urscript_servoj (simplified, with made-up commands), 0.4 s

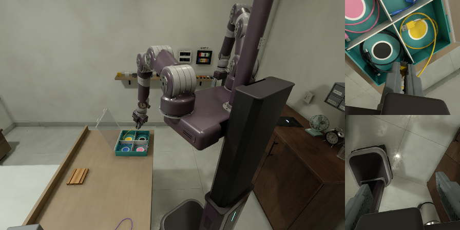R joints 38 22 35 98 0 25 -38, 344 -410 357, 0 0 -100, 0 -100 0, 94. L joints -9 75 22 71 -116 8 -128, 520 145 128, 29 9 -95, 90 30 30, 9. Torso joints 986. Base. Camera -366 533 815, 67 -52 -53, -59 -81 4
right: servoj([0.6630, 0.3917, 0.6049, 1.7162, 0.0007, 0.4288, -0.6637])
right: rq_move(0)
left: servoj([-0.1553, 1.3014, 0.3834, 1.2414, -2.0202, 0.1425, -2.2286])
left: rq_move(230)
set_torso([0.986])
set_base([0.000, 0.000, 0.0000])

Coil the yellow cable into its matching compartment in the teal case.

left: servoj([-0.0246, 1.3648, 0.3855, 1.1700, -2.4108, 0.1403, -2.5984])
left: rq_move(255)
